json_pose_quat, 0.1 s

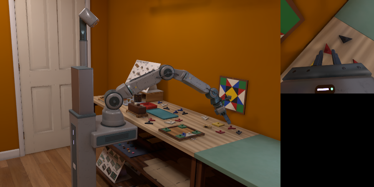R 756 -351 50, 39 -41 -83, -72 -69 0, 29. Base. Camera -696 -1499 604, 53 82 -21, 85 -53 2
{"arm": {"position": [0.756, -0.351, 0.050], "rotation": [0.118, 0.878, -0.376, 0.271], "gripper": 0.029}, "base": [0.000, 0.000, 0.000]}

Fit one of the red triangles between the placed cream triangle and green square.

{"arm": {"position": [0.762, -0.358, 0.037]}}
